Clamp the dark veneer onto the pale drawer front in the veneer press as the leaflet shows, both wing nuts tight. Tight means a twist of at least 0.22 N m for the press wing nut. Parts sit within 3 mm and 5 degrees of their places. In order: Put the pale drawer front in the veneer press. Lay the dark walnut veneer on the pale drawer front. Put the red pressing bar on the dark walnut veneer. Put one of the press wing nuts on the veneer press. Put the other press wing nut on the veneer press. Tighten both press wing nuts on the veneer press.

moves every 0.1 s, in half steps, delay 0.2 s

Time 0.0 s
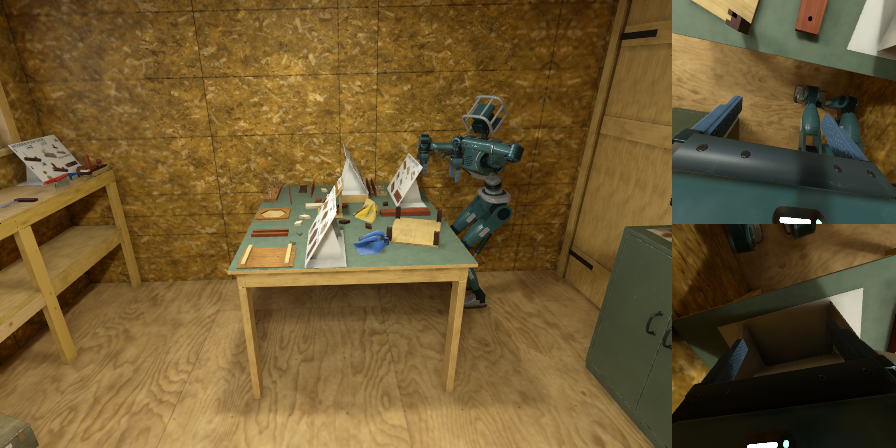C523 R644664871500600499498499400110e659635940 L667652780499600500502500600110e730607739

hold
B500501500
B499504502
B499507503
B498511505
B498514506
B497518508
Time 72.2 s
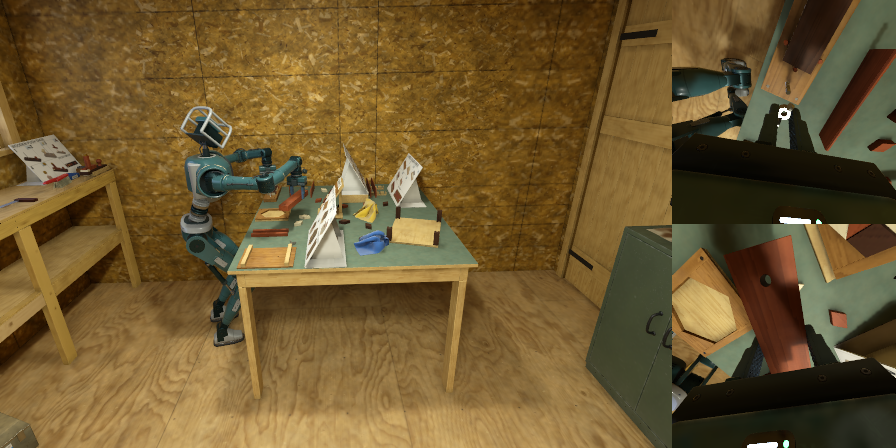C523 R438674778500600500596500473055e408631710 L380678868500600500597500525016e323639915

B509512573
B509512575
B509512574
B509512572
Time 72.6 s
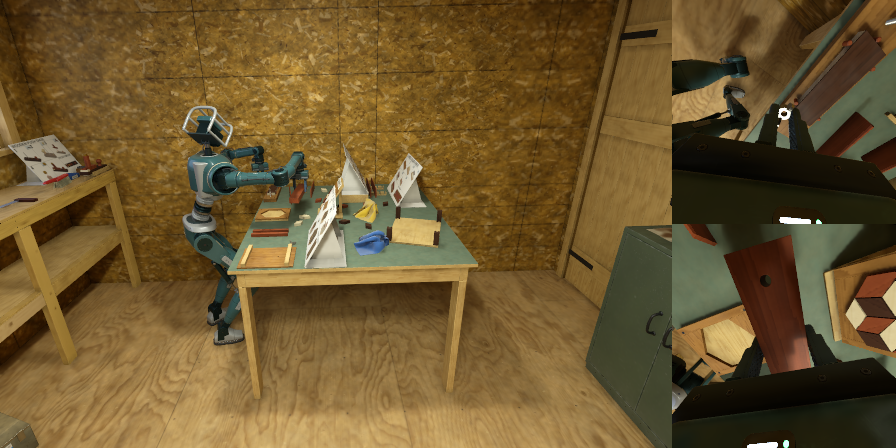C523 R438674812500600500600500494055e423631740 L362678889500600500589500545016e296639922

B508511568
B507510563
B507509555
B506507545
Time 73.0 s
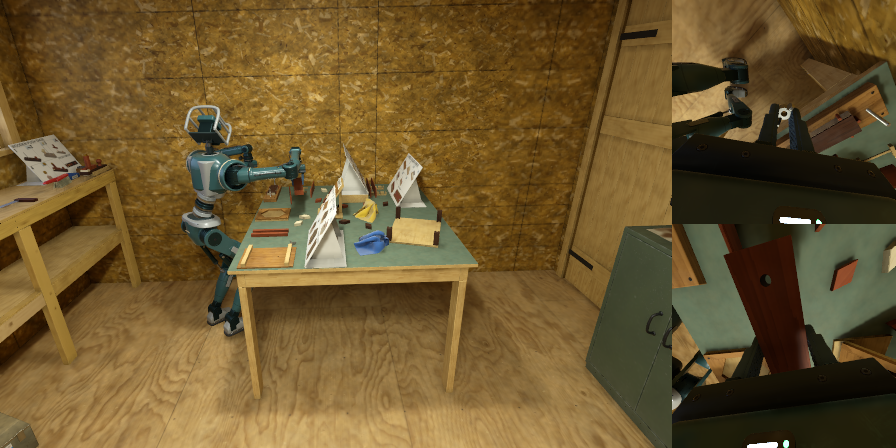C523 R430674848500600500599500516055e431631774 L339678905500600500577500564016e267639923

B505505535
B503504525
B501502513
hold
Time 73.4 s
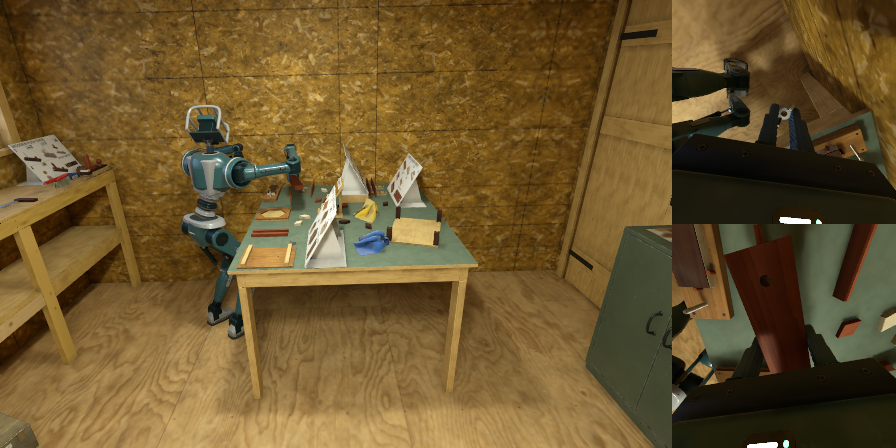C523 R420674870500600500595500530055e433631797 L322678913500600500567500574016e249639920

hold
hold
hold
hold
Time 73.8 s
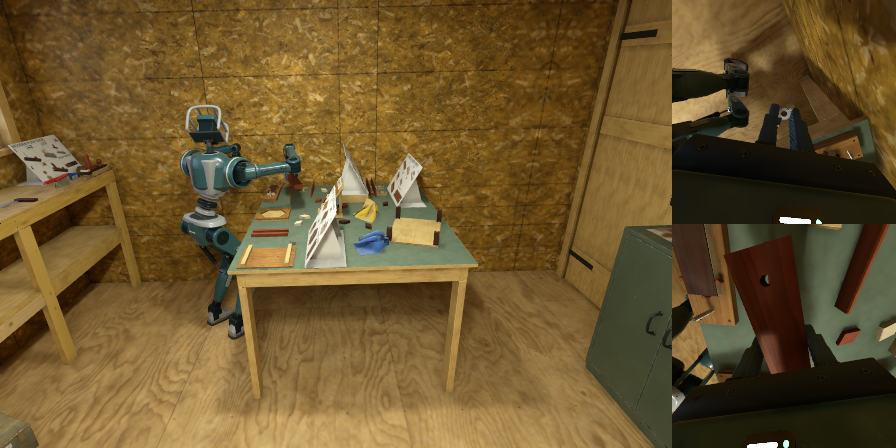C523 R419674873500600500595500532055e433631800 L319678914500600500565500576016e246639919

hold
R484500513500502500500
R467502528500506500500
R450504547499510498500
R436506558499512498500
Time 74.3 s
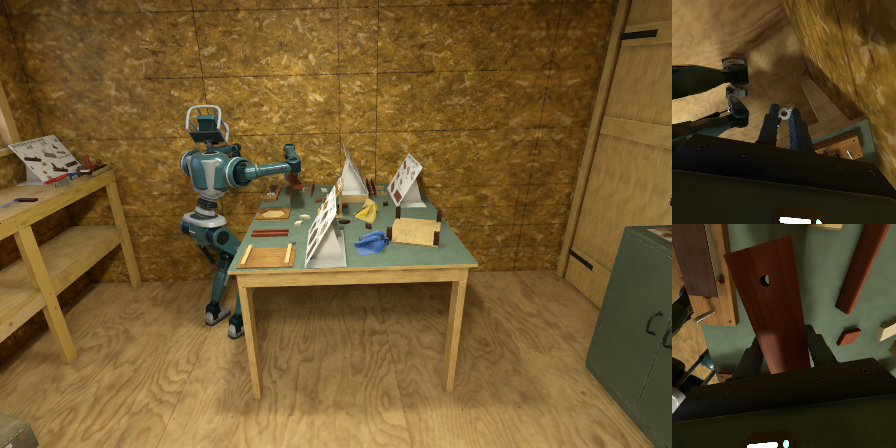C523 R417674874500600500595500532055e432631802 L319678914500600500565500576016e246639919

R426508566499512498500
R422508570500514500500
R420508571500514500500
R419510569500514500500
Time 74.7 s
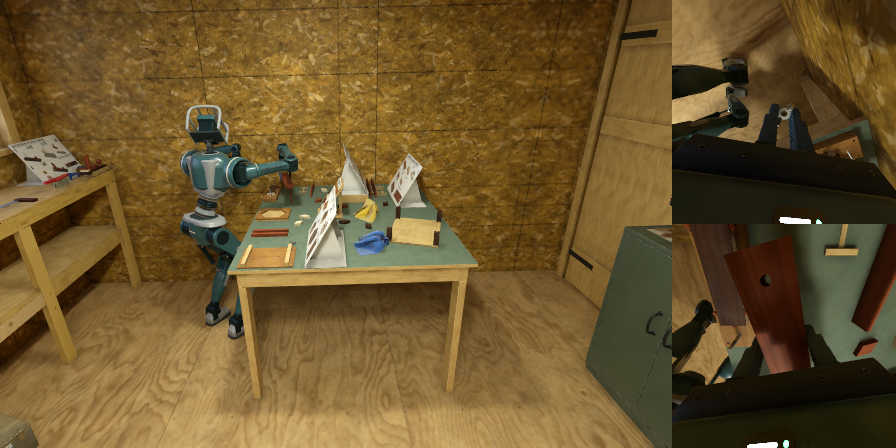C523 R404676886500600500597500523055e426631816 L319678914500600500565500576016e246639919

R417510570500514500500
R422508570502514499500
R426506566502514499500
R437506556500512500500
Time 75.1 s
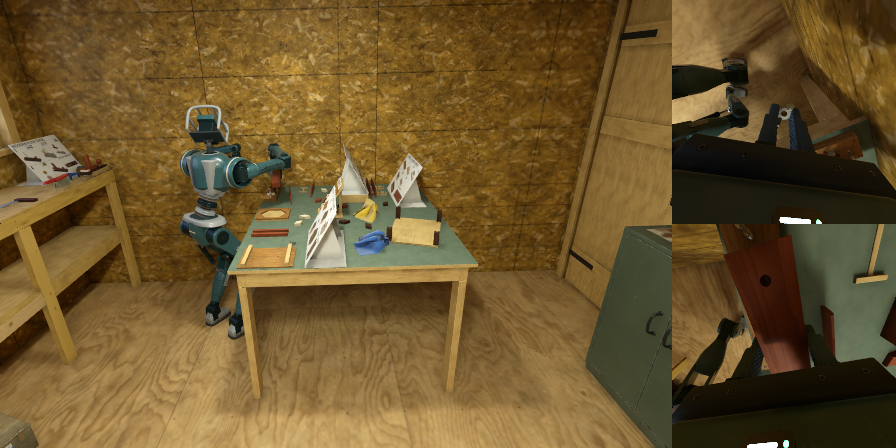C523 R386678902500600500599500512055e413632833 L319678914500600500565500576016e246639919

R455508539500508500500
R474512525
R489508510500502500500
hold
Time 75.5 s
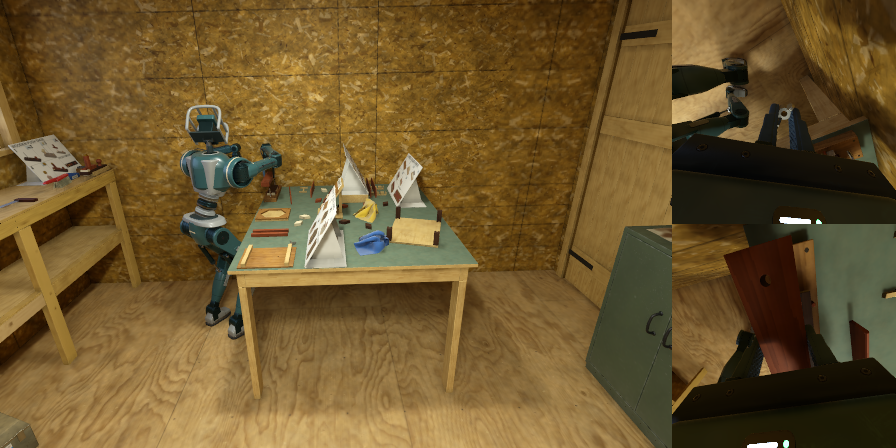C523 R373680914500600500600500503055e397632845 L319678914500600500565500576016e246639919

hold
hold
hold
R514500497
R529502494
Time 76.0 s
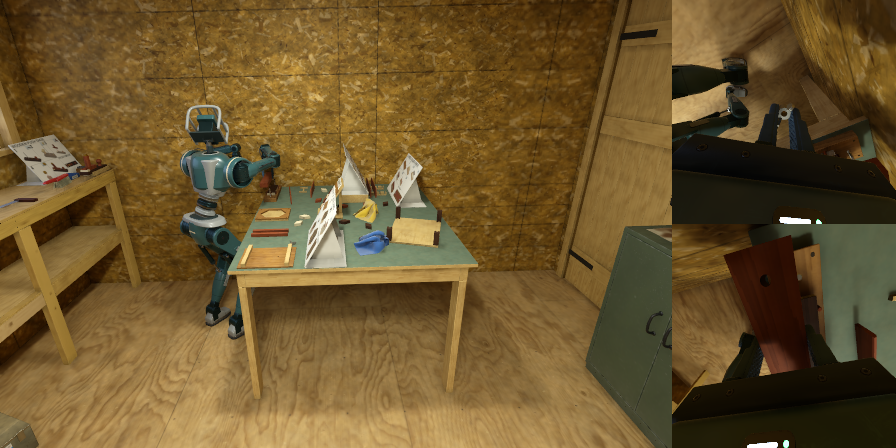C523 R370682916500600501600500502055e396632846 L319678914500600500565500576016e246639919

R537504492
R537506492497498499500
R525508496
R512512498
